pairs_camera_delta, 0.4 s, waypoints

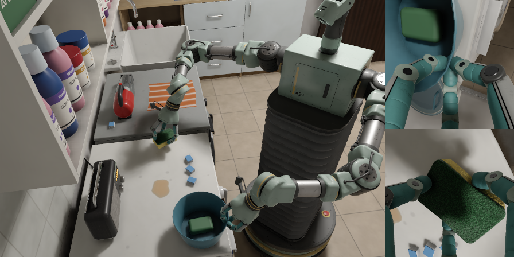R -136 37 1336, -32 83 46, 79 -3 61, 57, tips 0 -33 147, 34 18 147, -34 18 147. L 119 306 993, -39 59 71, 69 -32 65, 1, tips 0 7 147, 9 -6 147, -7 -3 146. Camera 976, -5 -75 -66

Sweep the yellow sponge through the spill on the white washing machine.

R: position x=-27 y=+73 z=-92 rotation rx=+0.0 ry=-8.4 rz=-6.3 grip=-15 index index_x=-4 index_y=-1 index_z=-1 middle middle_x=+5 middle_y=-1 middle_z=-1 | L: position x=+0 y=+0 z=+0 rotation rx=+0.1 ry=+0.0 rz=+0.1 grip=-1 thumb thumb_x=+0 thumb_y=-7 thumb_z=-4 index index_x=-13 index_y=+9 index_z=-8 middle middle_x=+10 middle_y=+4 middle_z=-5
